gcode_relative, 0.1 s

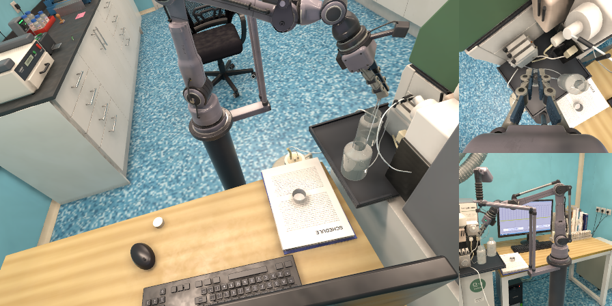R 260 456 1057, 28 46 -84, 80 -60 -6, 8. Camera 711 71 1506, -66 -4 -75, 19 96 -22

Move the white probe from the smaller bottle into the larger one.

G91 G1 X-1.3 Y-0.1 Z14.9 A-0.1 B-1.0 C1.1 S0.3
